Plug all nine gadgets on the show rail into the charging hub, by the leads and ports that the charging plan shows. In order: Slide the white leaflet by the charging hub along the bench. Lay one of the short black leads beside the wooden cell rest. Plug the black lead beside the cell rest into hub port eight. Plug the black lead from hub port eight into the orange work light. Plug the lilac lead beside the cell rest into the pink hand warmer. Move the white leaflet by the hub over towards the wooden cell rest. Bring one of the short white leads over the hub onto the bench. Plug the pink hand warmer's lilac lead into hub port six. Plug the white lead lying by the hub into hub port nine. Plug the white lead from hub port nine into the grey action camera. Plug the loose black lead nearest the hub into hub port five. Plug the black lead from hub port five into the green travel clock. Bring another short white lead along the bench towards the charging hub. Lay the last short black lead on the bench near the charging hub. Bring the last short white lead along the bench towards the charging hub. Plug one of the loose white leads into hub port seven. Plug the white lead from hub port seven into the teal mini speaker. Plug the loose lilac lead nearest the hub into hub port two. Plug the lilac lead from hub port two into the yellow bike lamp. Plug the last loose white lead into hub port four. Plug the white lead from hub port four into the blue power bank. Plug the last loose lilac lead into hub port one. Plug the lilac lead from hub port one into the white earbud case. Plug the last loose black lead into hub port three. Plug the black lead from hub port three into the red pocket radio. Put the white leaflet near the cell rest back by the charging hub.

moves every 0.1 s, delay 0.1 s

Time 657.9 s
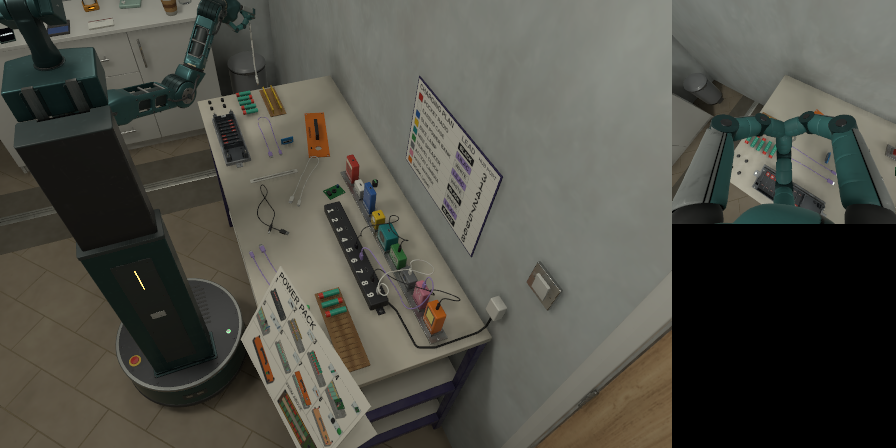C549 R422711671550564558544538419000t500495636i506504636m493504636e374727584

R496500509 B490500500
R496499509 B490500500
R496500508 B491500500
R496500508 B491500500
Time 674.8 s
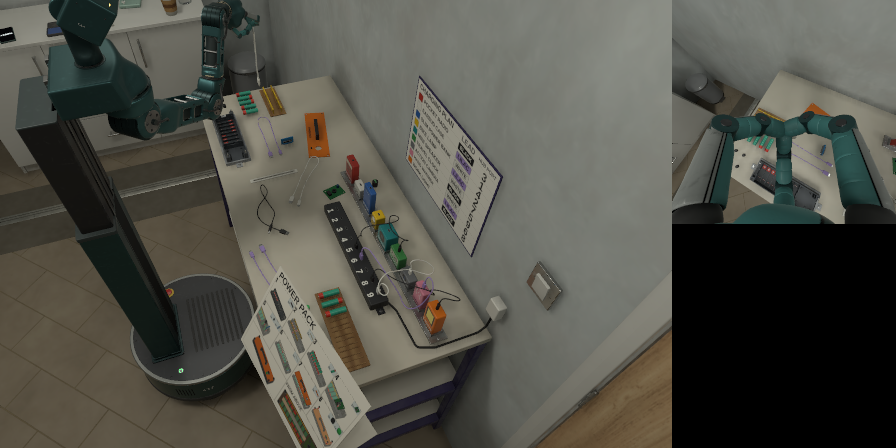C549 R427712659548566557540542418000t500495636i506504636m493504636e395738582

R518502456501504506500
R519502452501504506500
R519502449501504507500
R519502448500505507500
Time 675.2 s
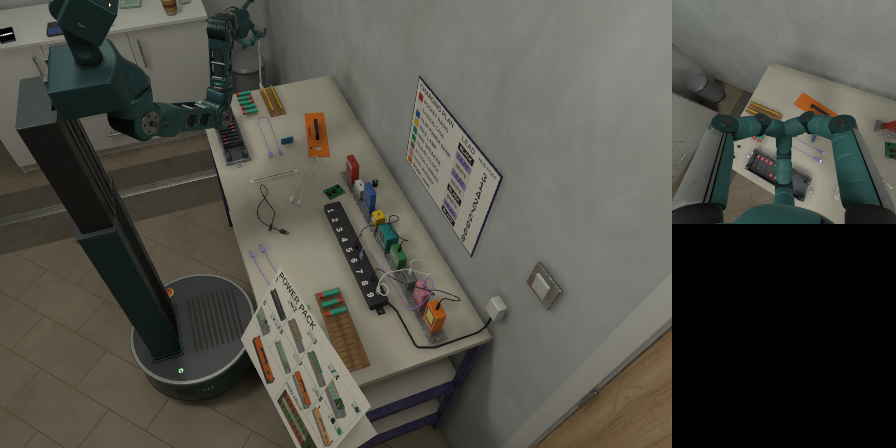C549 R434712641545569557532546418000t500495636i506504636m493504636e403743575

R519503448500506506500
R519504448500506505500
R519504448500507505500
R519504448500507505500
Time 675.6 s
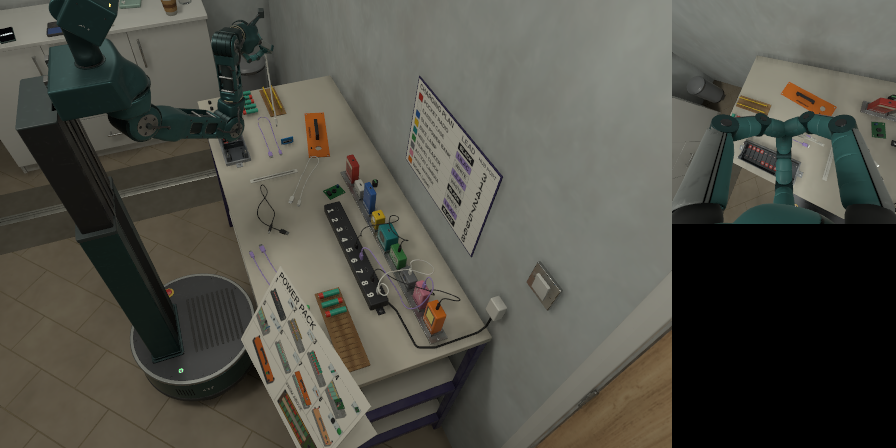C549 R442714619543572554522550416000t500494636i506504636m493504636e413746565

R518504449500508505500
R518505449500508504500
R518505448500509504500
R519506448499510504500
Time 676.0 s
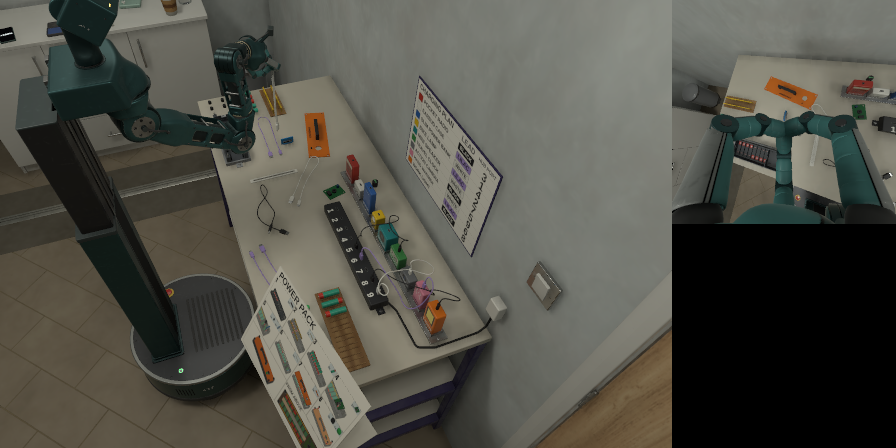C549 R449716598544574550510552415000t500494636i506504636m493504636e423748552

R519506449499510504500
R518507449499510504500
R518507449499511504500
R517507449499512504500
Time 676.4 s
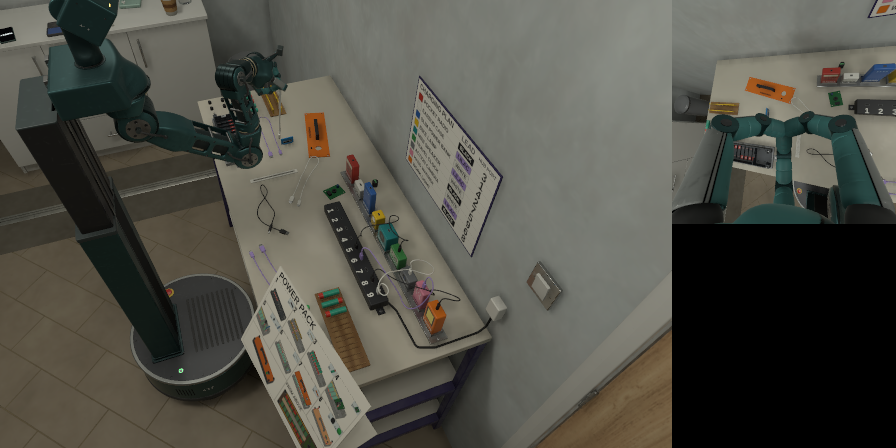C549 R457718576547577544495552414000t500494636i506504636m493504636e431749537

R517508449500512504500
R517508449500512504500
R517509449500513505500
R516509450499514505500
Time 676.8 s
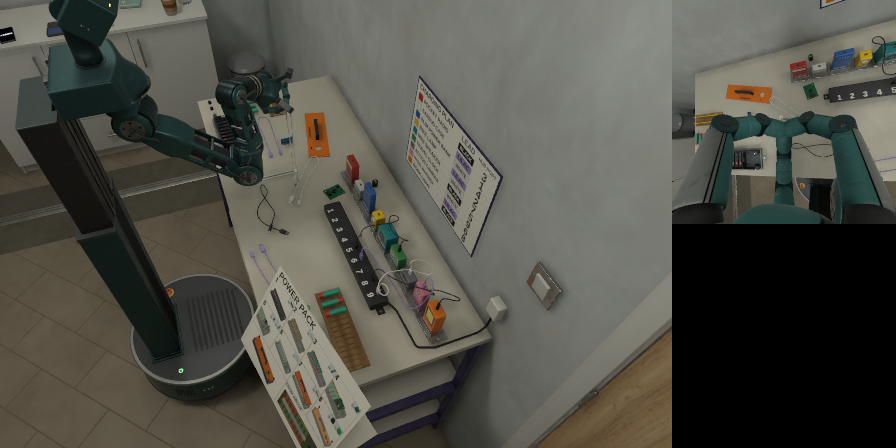C549 R464722554549580535477551417000t500494636i506504636m494504636e434751519

R515509450499514506500
R515510449500515506500t500516487
R515511449501515506500
R514511449501515507500t500515487
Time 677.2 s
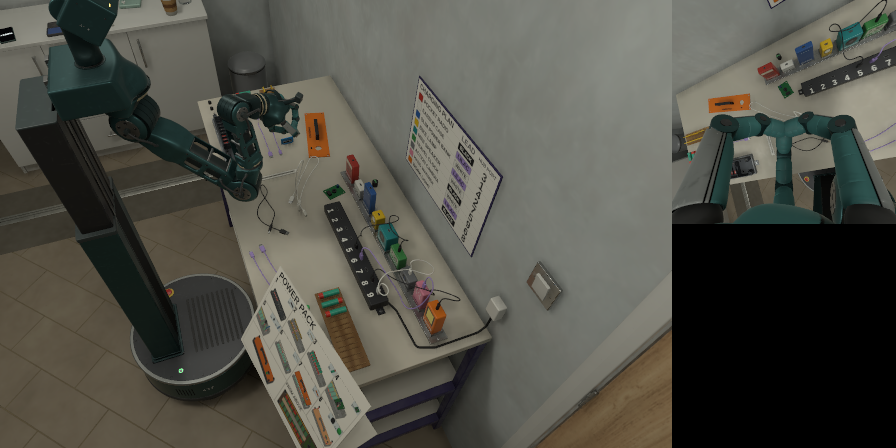C549 R471726533548584525457548424000t500494636i506503636m494503636e433752505

R514511448501515508500t500512490i483490484m516491484
R514512448501516508500t500508493i488493489m512493489
R513513449501516508500t500504496i493496494m506496494
R513514450501516508500t500499499i499499498m501499498
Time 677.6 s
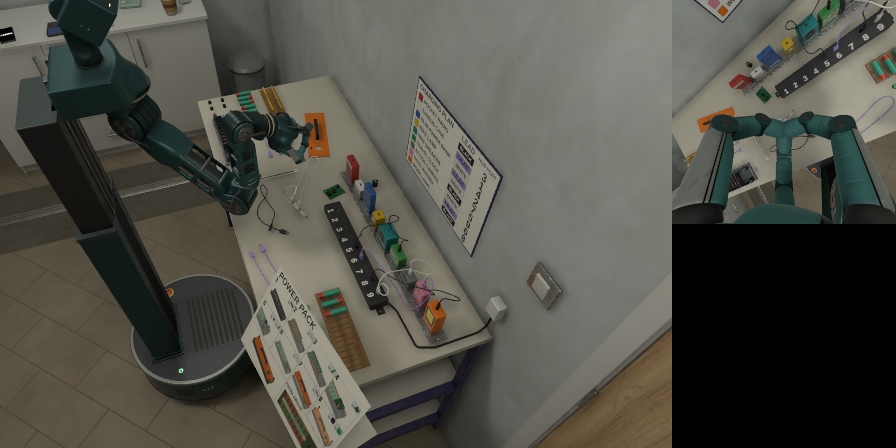C549 R476731511543588517437544436000t500494636i506503636m494503636e430753493

R513513451501516508500i499500498m500500498
R512513455502515508500
R510513458502514508500m501499499
R509512462501512507500
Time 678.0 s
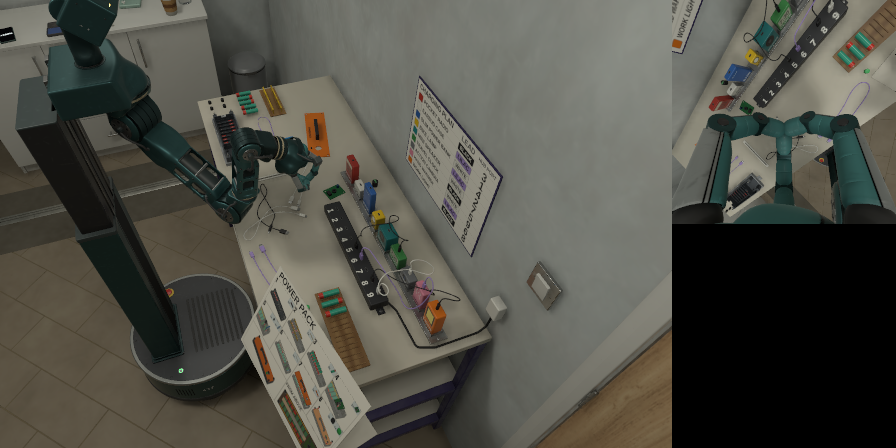C549 R481737490535593511419536454000t500492635i507504636m493504636e427752485

R508510467501511506500
R506509473501509505500
R505508478500508504500
R504506483500506503500m502499499
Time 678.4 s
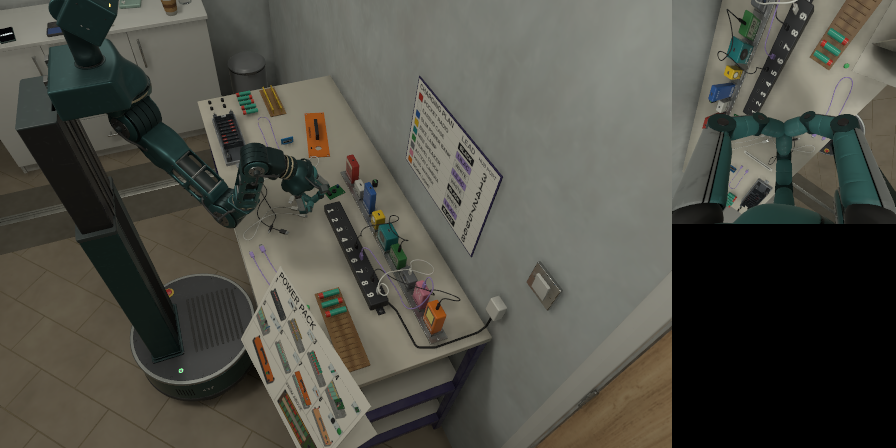C549 R484741476528596509410529468000t500492635i507504636m493504636e426750480

R503504488500504502500
R502502492500502501500
R501501496500502500500t500501500
R500500498
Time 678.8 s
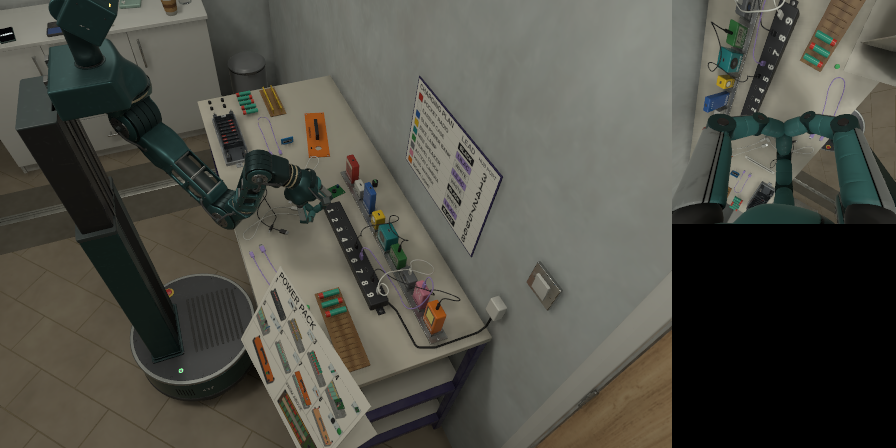C549 R486743470525597508407526474000t500492635i507504636m493504636e426749478

hold
hold
hold
R502504505496494499500t500500499
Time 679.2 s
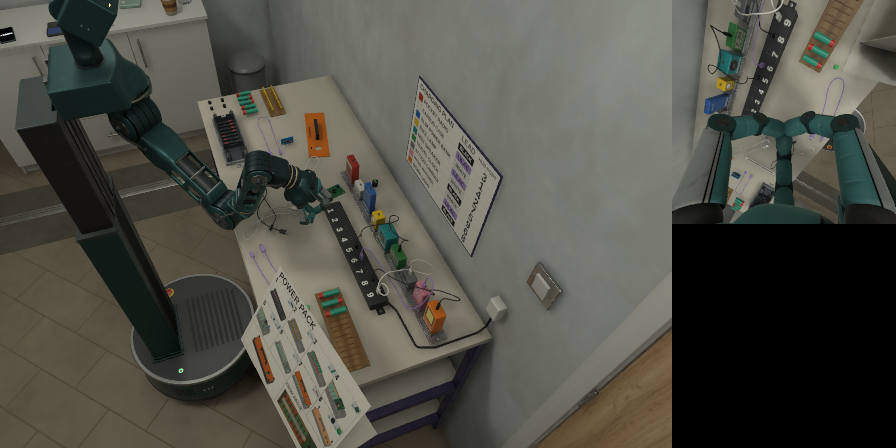C549 R486743470525597507407526475000t500492635i507504636m493504636e426749478

R503508509491488497500t500496501i503502500m498501500
R505513515485481495500t500491501i507504500m494504500
R506517519481476493500t500491502i508505501m492504501
R507519522479473492500t500494501
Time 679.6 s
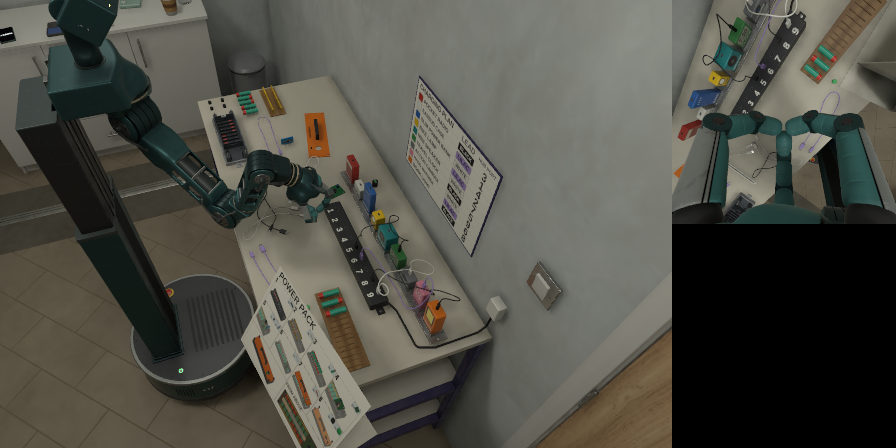C549 R487747474529596498415525453009t500486636i511506636m490506636e425752481

R506519522479472492500t500498500
R506519521479472492500i501500500
R505519521480472492500
R505519522480472492500m501500500
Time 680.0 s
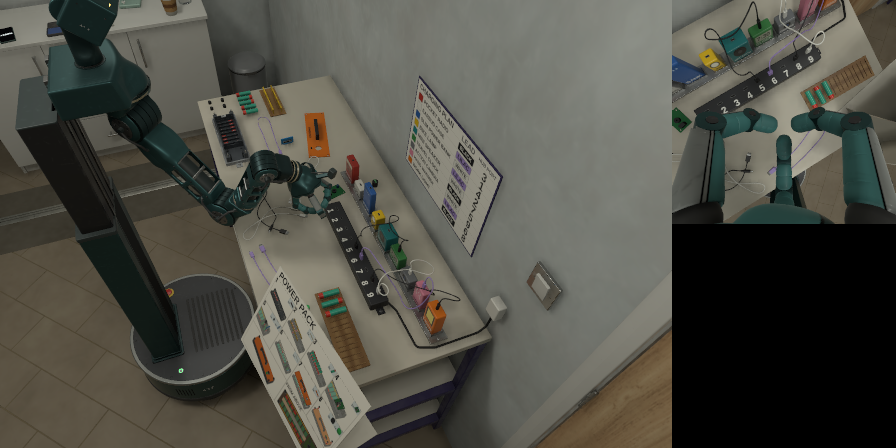C549 R490755482544588484444513418018t500483636i515509637m485509637e421760490

R504519522480472491500i499500500
R503518522480473491500t500501500i499499500
R503517522480473491500
R502518523480472491500
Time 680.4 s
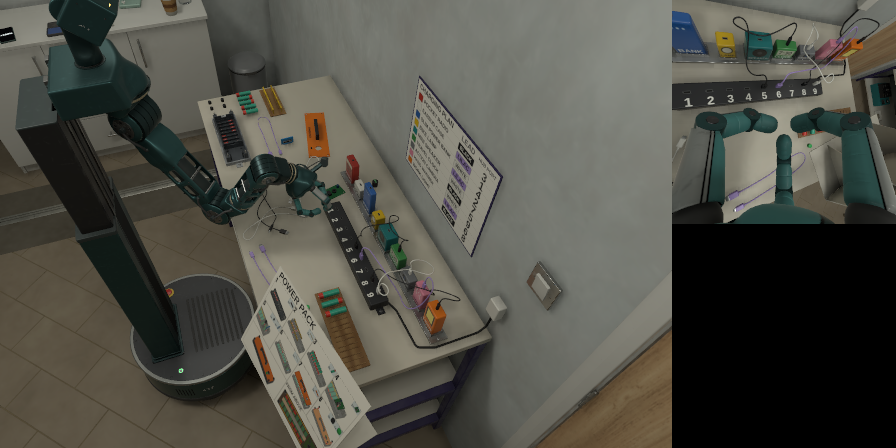C549 R493763491562576481480491402017t500483636i515509637m486508637e414767497

R501518523480471491500
R500517523480471491500
R499516523481472491500
R499516523481472491500
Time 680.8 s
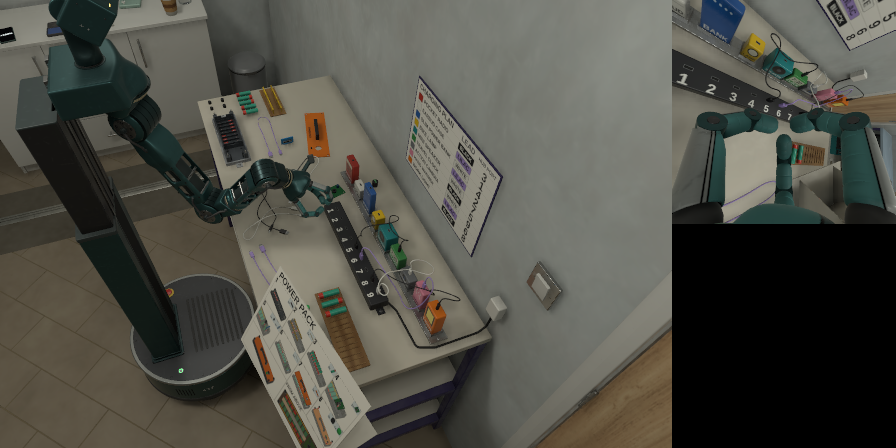C549 R493770501577563489517463409016t500484636i514508637m486508637e407772502

R498516522481471491500
R496515522481471491500
R495515522482471491500
R495514522482471491500
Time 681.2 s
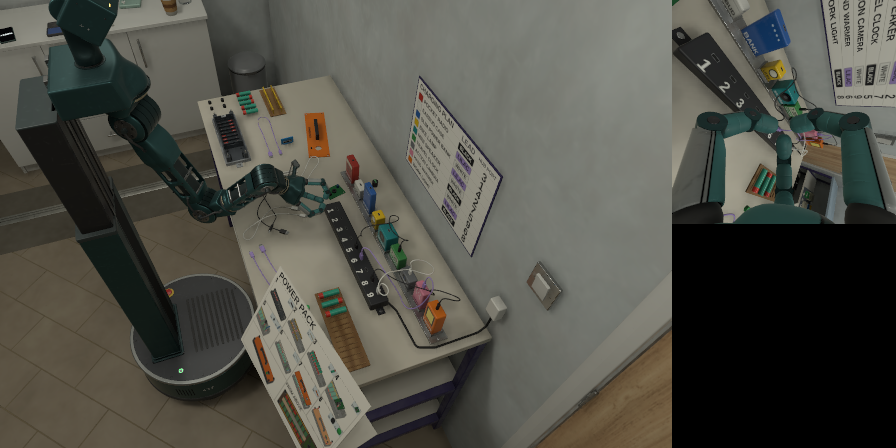C549 R492776511586551507543437435016t500484636i514508637m486508637e400776505

R494514522482471491500
R494513522482471490500
R493513521482471491500
R492512520482470491500
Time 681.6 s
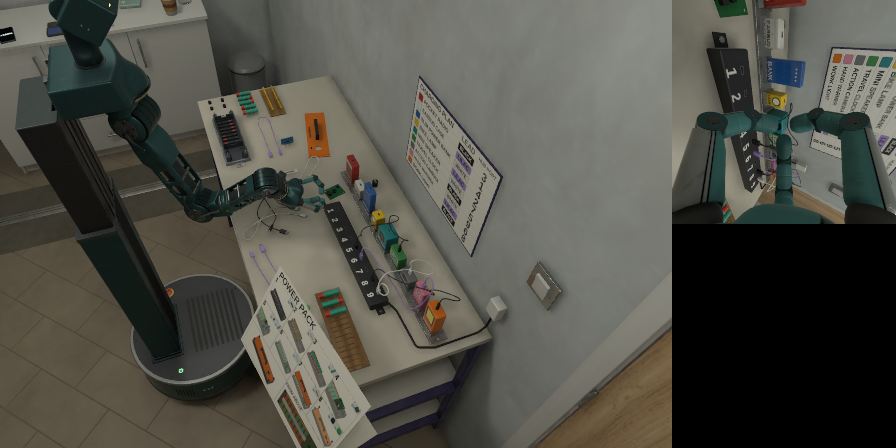C549 R490782521584544531552419475016t500484636i514508637m486508637e396777507

R491512519483470491500
R491512518483470492500
R491511518483470492500
R491510518483470492500
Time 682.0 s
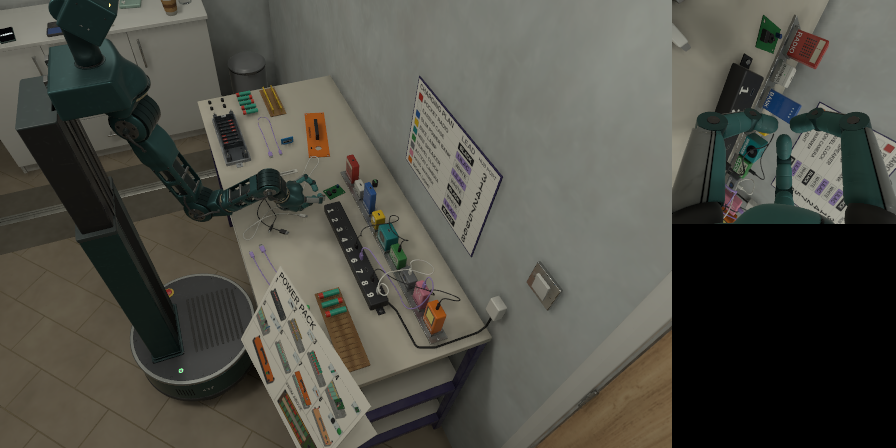C549 R486787529571546554543412518016t500484636i514508637m486508637e395778508

R490510517483470492500
R490509517483470492500
R490509516483470492500
R490509515483470492500
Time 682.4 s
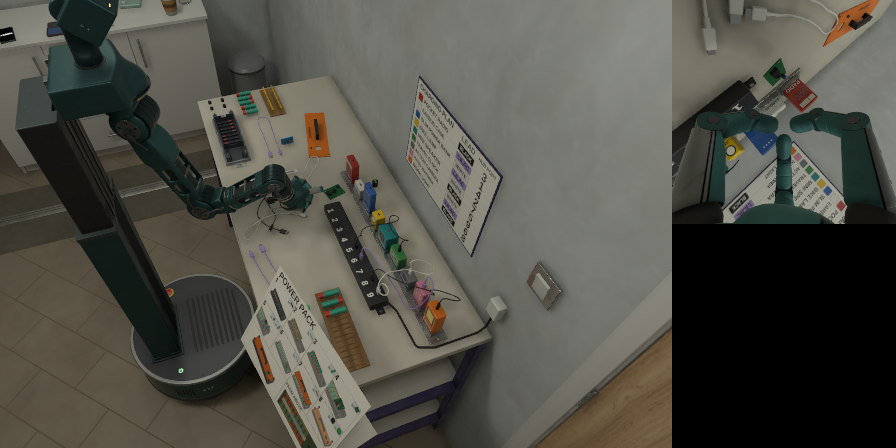C549 R481791537550554568517417553016t500484636i514508637m486508637e397777510

R490509514483470492500
R490509514483469493500
R490509513483469493500
R490508513483470493500
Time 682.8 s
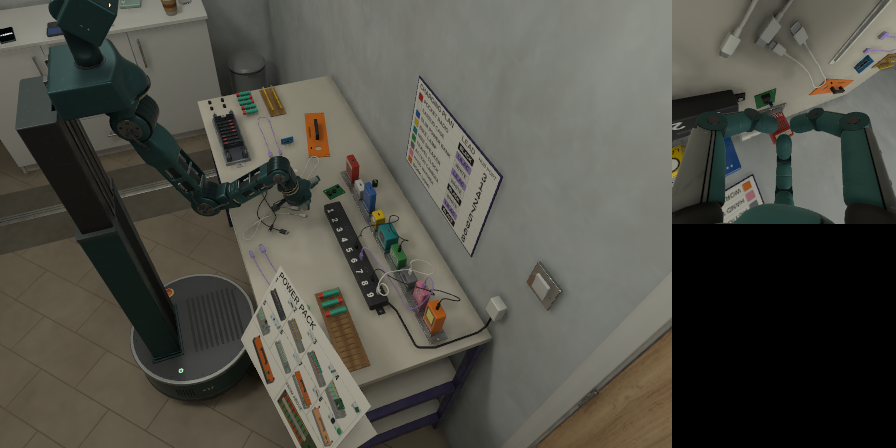C549 R477795543525567570481432571016t500484636i514508637m486508637e400776513

R490508513483470493500
R490507512484470494500
R491508511484469494500
R491508511483469494500
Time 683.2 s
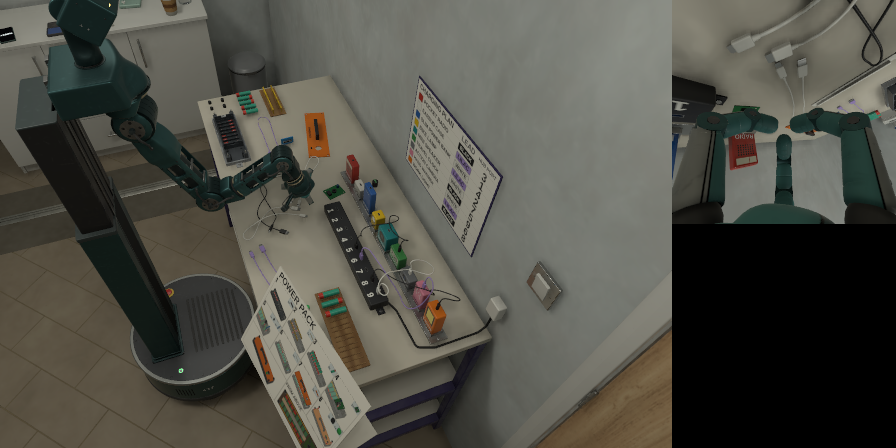C549 R472799548503581558444453568016t500484636i514508637m486508637e402775517

R491507512483469494500
R491506512483470494500
R491507511484470494500
R491507510483469494500
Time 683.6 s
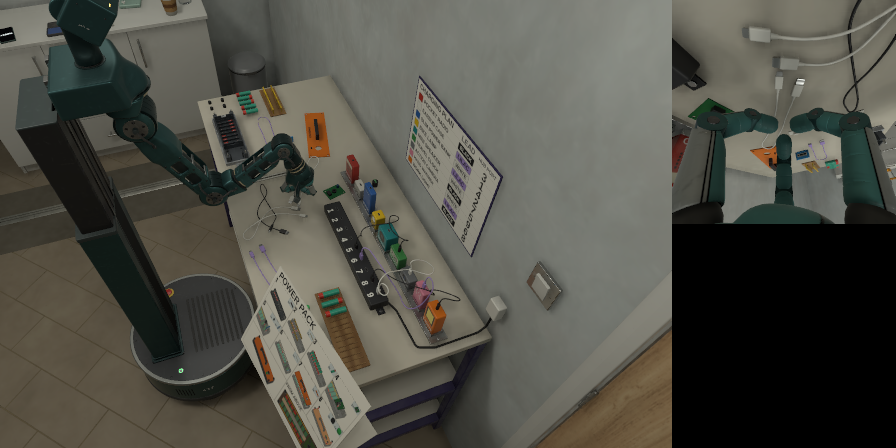C549 R468802552489593534415473546016t500484636i514508637m486508637e403774522

R491507510483469495500
R492507511483470495500
R492506510484471495500
R493505509485474496500
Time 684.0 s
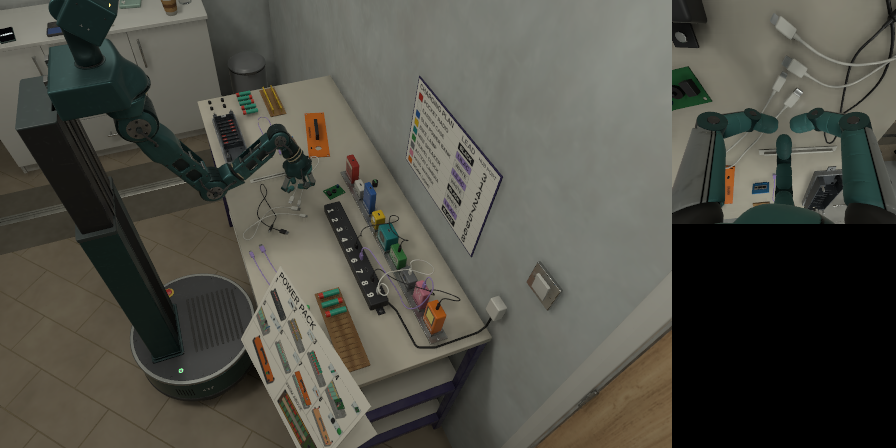C549 R464805555488599505401487509016t500484636i514508637m486508637e401774527

R494504507488478496500
R496504505491484497500
R497503503494489498500
R498501502497494499500
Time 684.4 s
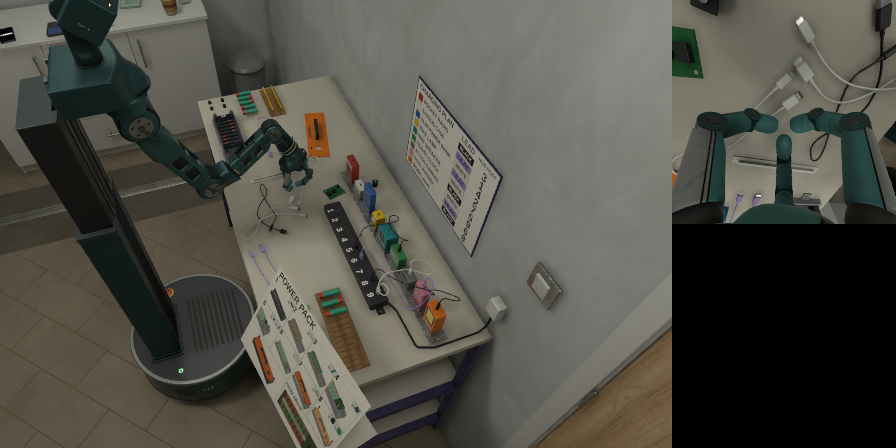C549 R462807557494599486402491482016t500484636i514508637m486508637e397775530

R499501501499497500500
hold
R500500500
hold
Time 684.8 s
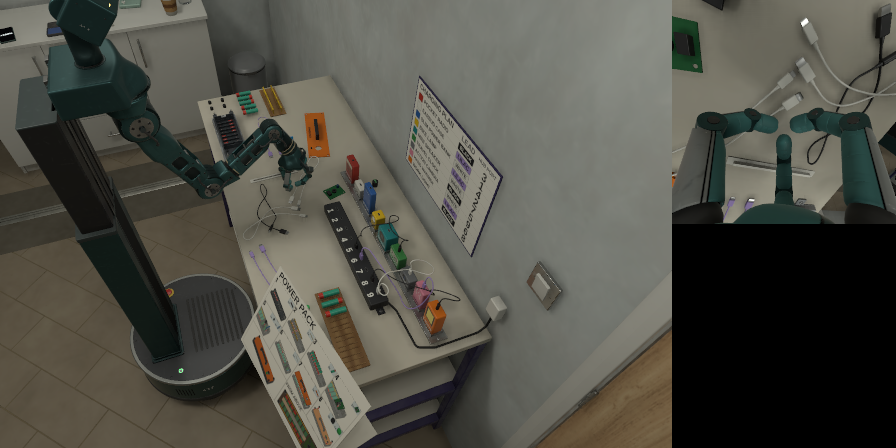C549 R462807558495599484403491478016t500484636i514508637m486508637e397775530

hold
R500513496500499500500
R500526493
R499528494500499500500
R500520498
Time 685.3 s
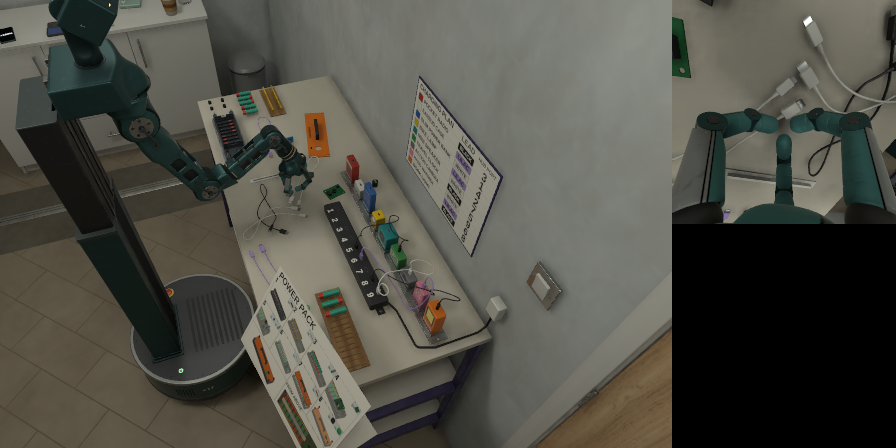C549 R462814556495598483403491477016t500484636i514508637m486508637e395776529

R500514500
R500510500
R500509500
R499510500i500500501
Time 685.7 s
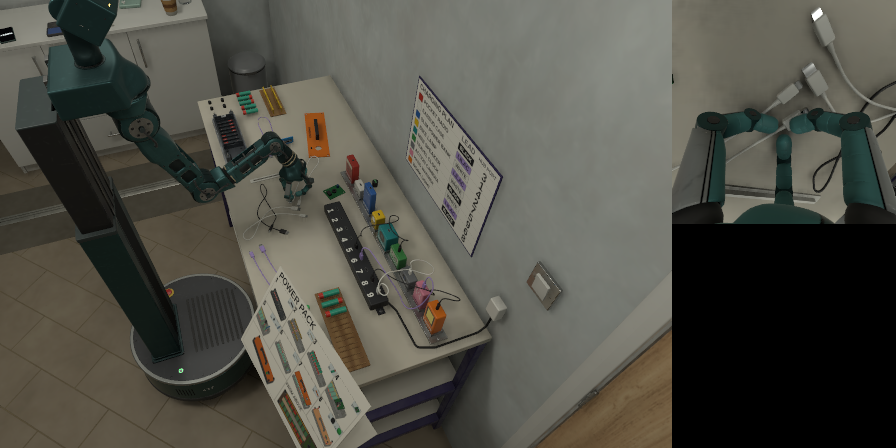C549 R462819556495599484403491477016t500484636i514508635m486508637e393777528

R499509500
Ri502501504
Ri502501505
Ri503502506
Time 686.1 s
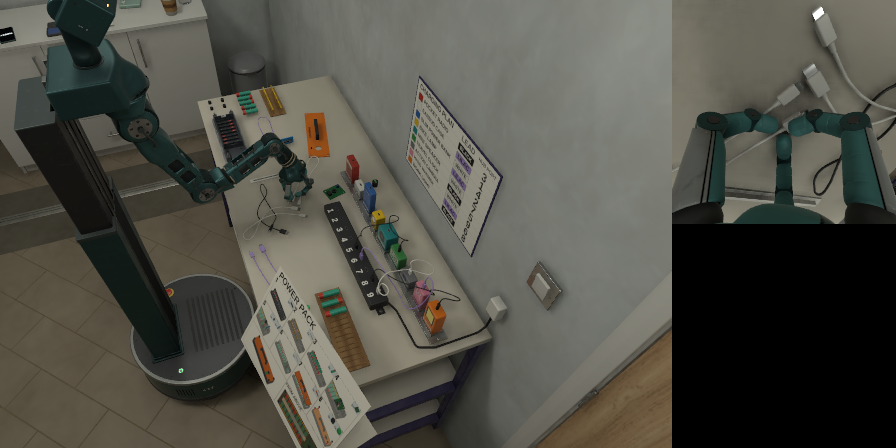C549 R462820556496599484403492476015t500484636i513507633m486508636e393777527

Ri503502507
Rt500501501i504502507m501500501
R499508500t500505500i499500504m504498500
Rt500505500
Rt500505500m504498500
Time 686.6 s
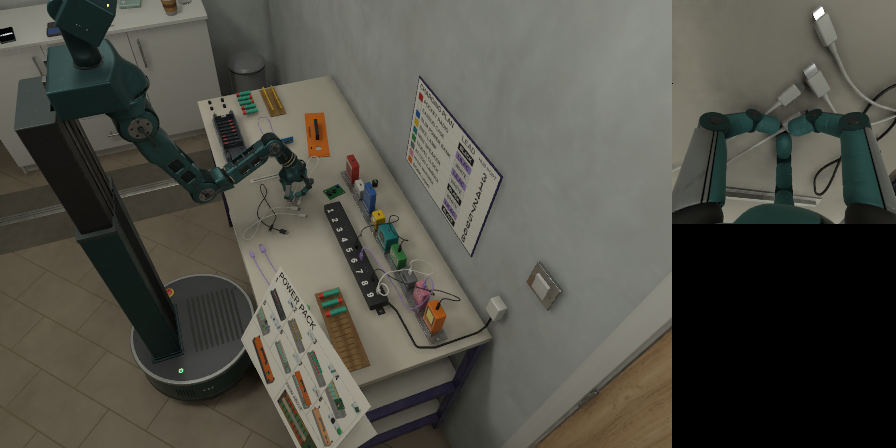C549 R462820556496599484403492476011t500486636i512507633m488507636e393777527

Rt500504500i499500504m504498500
Rt500499500m499500500
Rt500499500i499500504
hold
R499508500
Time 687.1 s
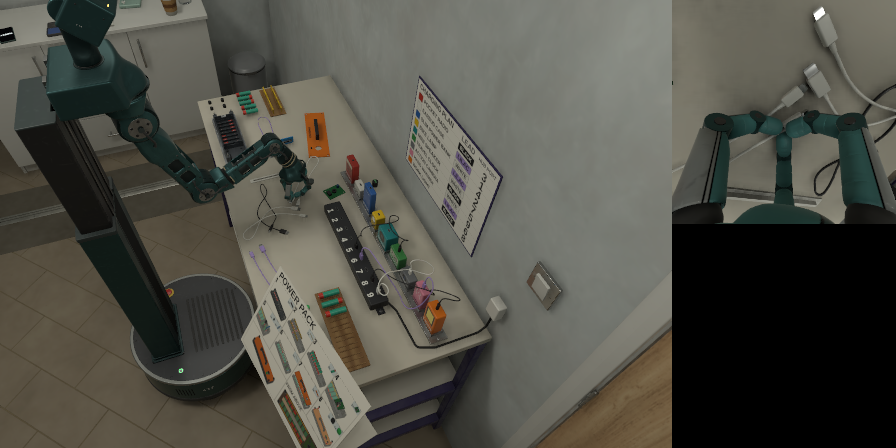C549 R462820556496599484403492476007t500488636i510506632m489506636e393777527

Ri500500505
hold
hold
Ri500500505
hold
hold
hold
Ri501500505
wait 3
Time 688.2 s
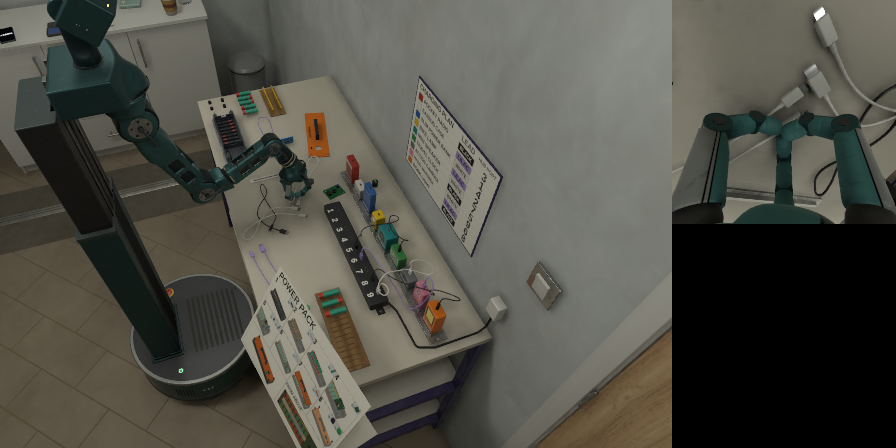C549 R462820556496599484403492476004t500488636i505503631m489506636e393777527

hold
Rt500504498i500500503m505497497
Rt500510493i493496496m513493490
Rt500516487i486492489m520489482
Rt500516487i485491488m520489481
Ri485491490m519489482
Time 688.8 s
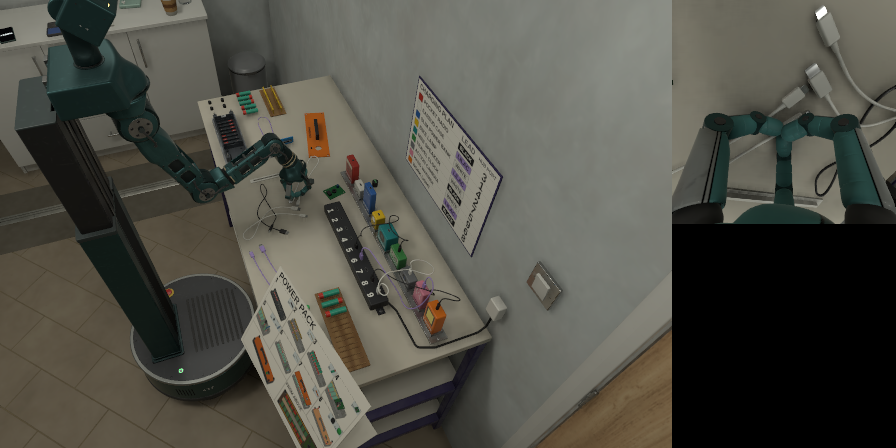C549 R462820556496599484403492476001t500490635i505503630m491505635e393777527

hold
R498507499499500501500t500515489
hold
R498505498t500498502i505503507m499501502
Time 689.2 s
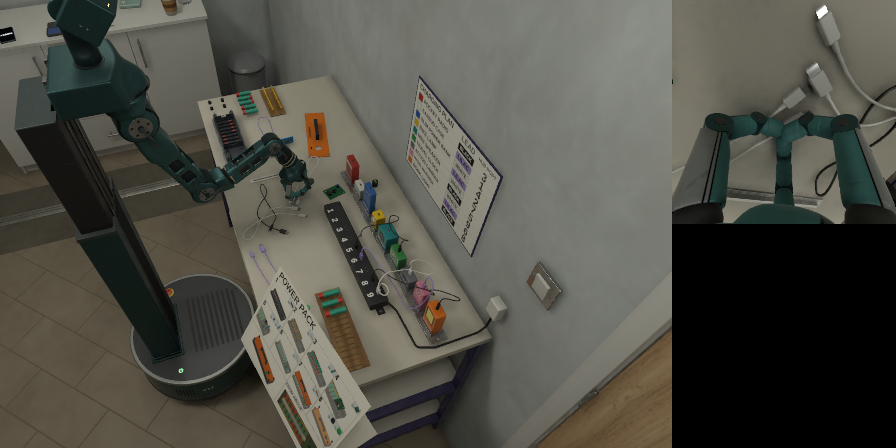C549 R462820556496599483403492476000t500491635i505503630m491505635e393777528

R498503498i501501507
R499500498
R499498499
R499495499i500500504
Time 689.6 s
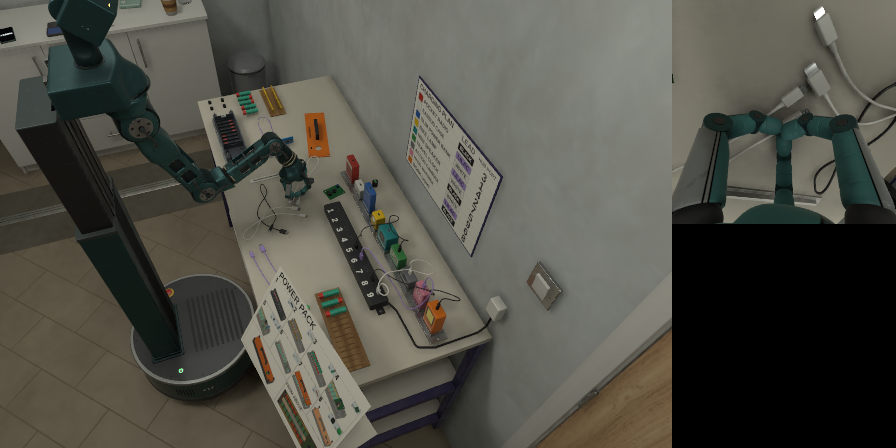C549 R462819556496598483403492476003t500488637i504503633m490506637e393777528

R499492499i499499503
R500486499i497498501
R500481500i496498500
R500479500t500504498i497498497m504497497
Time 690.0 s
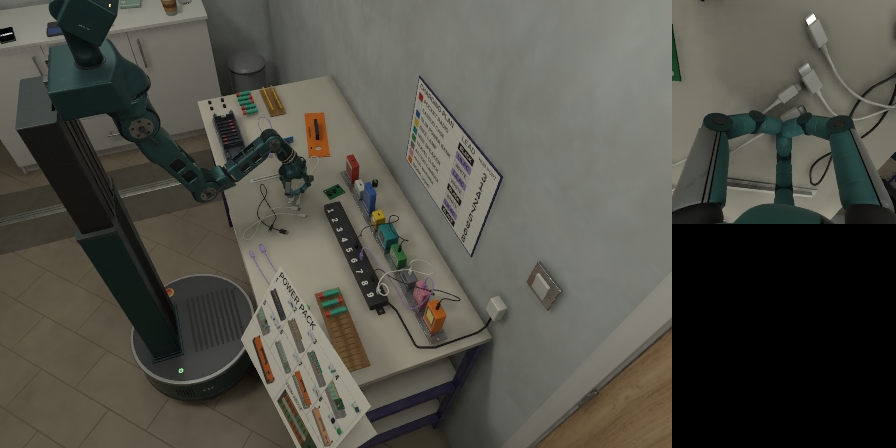C549 R462815555495598483403491476002t500488637i504502637m490506637e394777528

R500480500t500510493i489494489m513493490
R500486500t500516488i482490481m520488482
Rt500516487i480489479m521488480
hold
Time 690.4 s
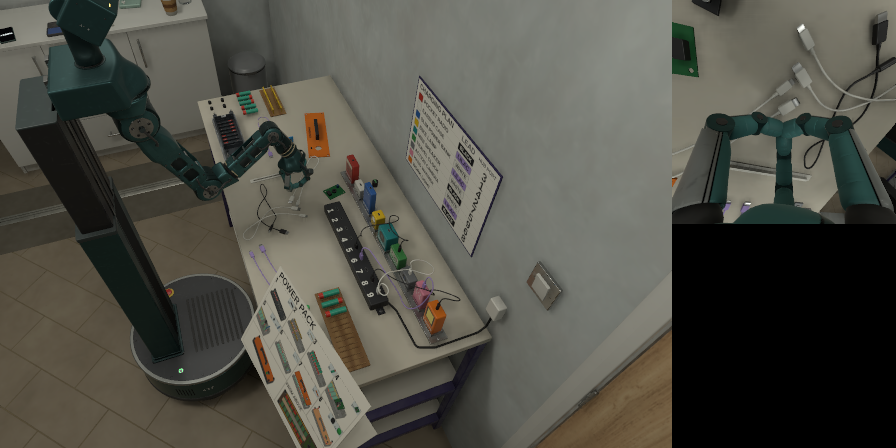C549 R462808556495598483403491476000t500491635i503502636m492505636e396776529

R500500500t500515488
R501499503t500511490i484491483m516491484
R502498507t500502496i497498493m506497493
R501498507t500492500i509505500m495503499
Rt500490501i513507501m492505501
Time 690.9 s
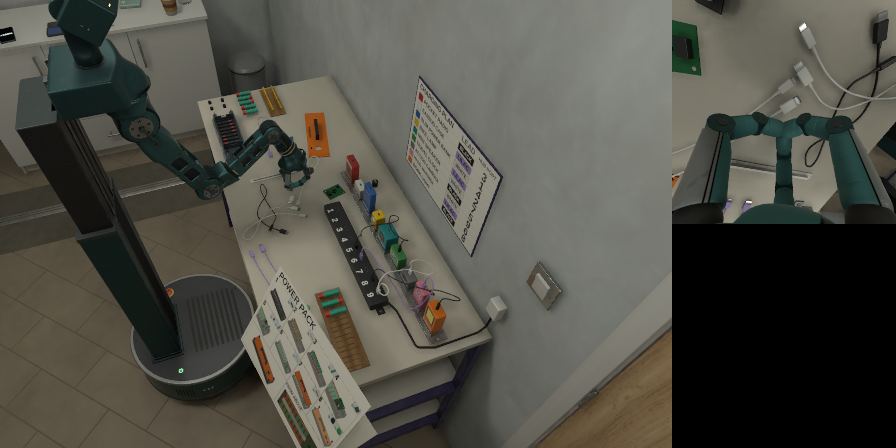C549 R462808557495598483403491476000t500491635i503502635m492505635e396775530

hold
Rt500496501
Rt500500501i502501501m499501501
hold
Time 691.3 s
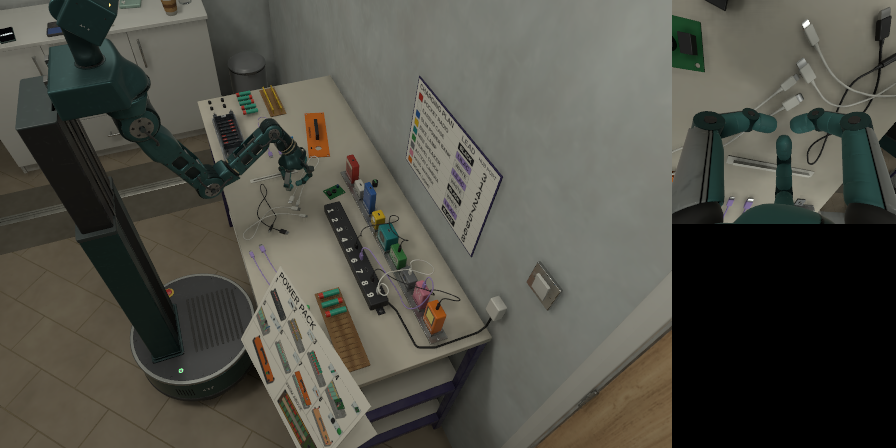C549 R462807558495598483403491476019t500482636i515509636m485509636e397775531

Rt500501500
hold
R500501500i499499500
R500510497t500501500m501500500
R500523494500499500500
R500527494
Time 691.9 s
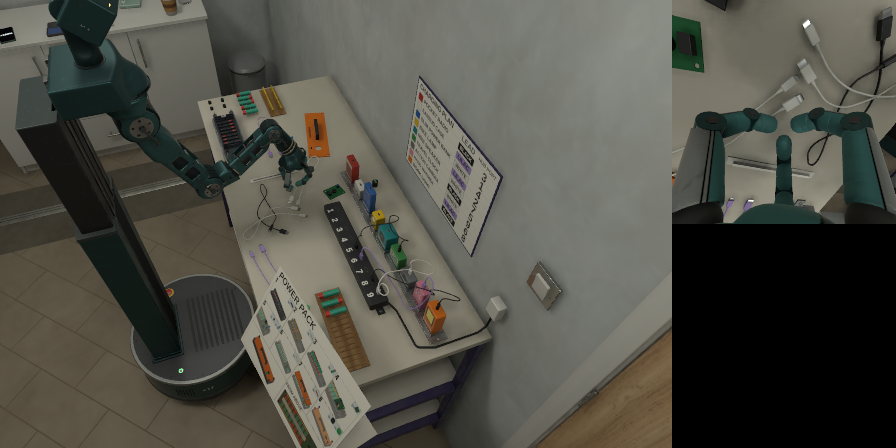C549 R462809557495598483403491476018t500483636i515509637m485509637e396775530

R500523497500499500500
R500516499
R500511500
R500509500
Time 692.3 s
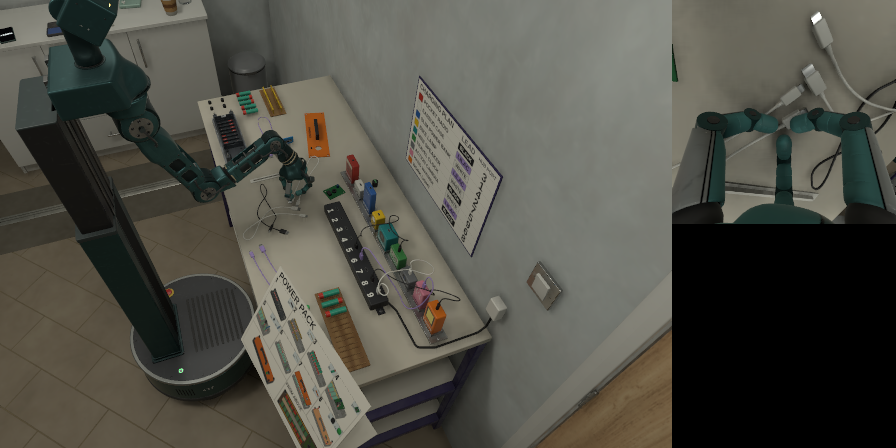C549 R462818556495598483404491475017t500483636i514508636m485508637e394777528

R500512500
R500512500
R499511500i501500504
Ri502501504m501500500
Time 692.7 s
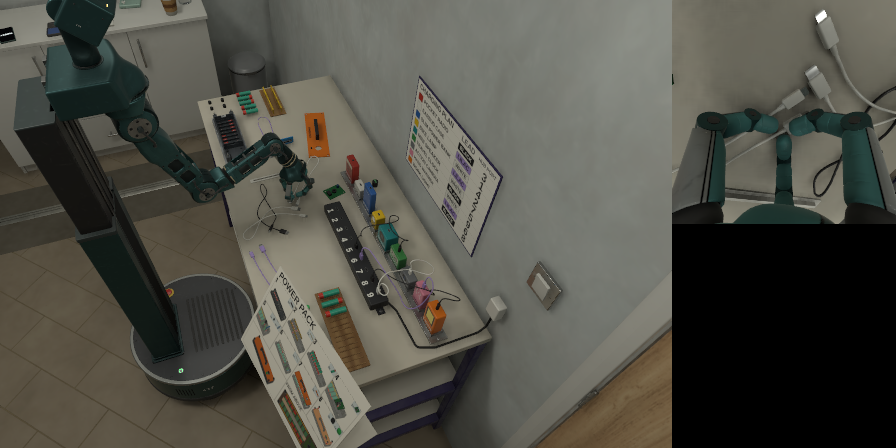C549 R462820556496599483403492475015t500484636i513508632m486508636e393777528

Rt500503499i500500502m504498498
Rt500505497i497498500m506496496
Rm506496496
Rt500504498i495497500m506496496
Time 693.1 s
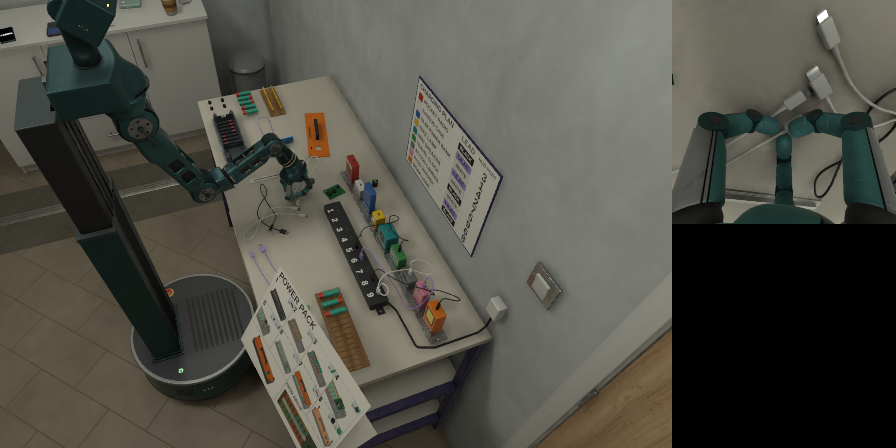C549 R463820556496598483403492475010t500486634i512507630m489506634e393777528

Rt500503499i495497501m507496496
R499508500t500503499m507496496
Rt500504499i496498502m508496496
Rt500504499i496498502m508495496
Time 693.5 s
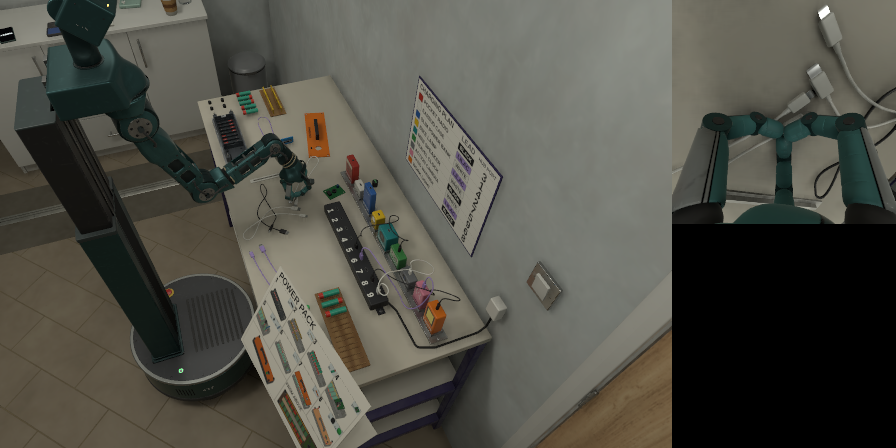C549 R462821556496599483404492475003t500490632i508504628m491505633e393777528

Rt500505498i496497501m509495494
R500506499t500506497i495497500m510494493
R500503499t500507497i494496500m511494493
R500500499t500507496i493496499m512493492
R500497499t500508495i492495497m513493490
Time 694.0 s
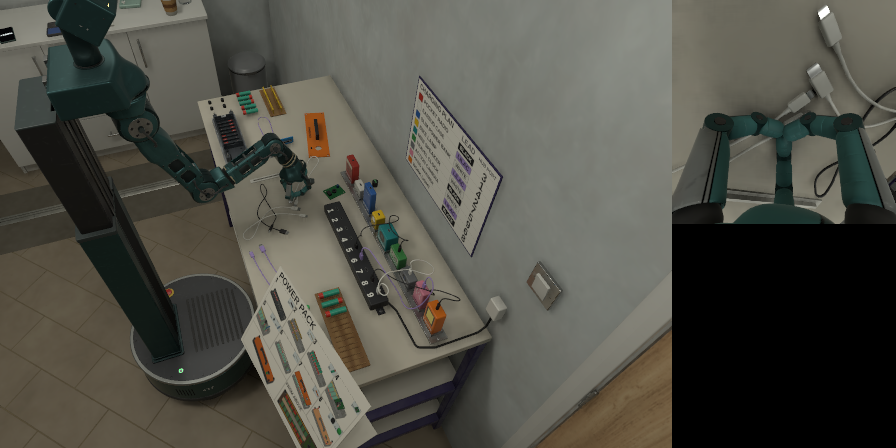C549 R462820556496598483404492475001t500491634i507504630m492505634e393777528

R500494499t500510493i491495495m514492488
R500491499i490494494m515491487
R500487500i491495494m514492488
R500482500i490494494
